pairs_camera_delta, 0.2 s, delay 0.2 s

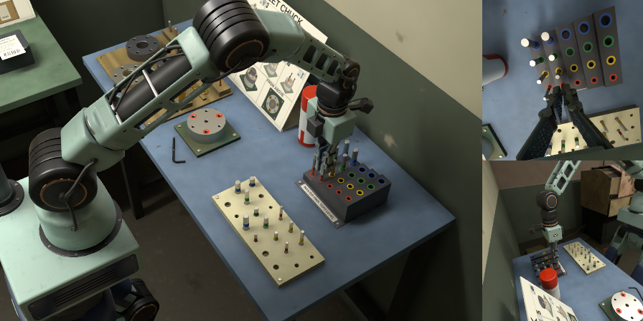R 191 10 1357, 1 67 74, 52 63 -57, 5. Base. Camera 1080, -1 -68 -74

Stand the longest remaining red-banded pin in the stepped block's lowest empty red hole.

position x=+0 y=+0 z=+0 grip=+16 | base forward=+0 left=+0 turn_left=+0.0
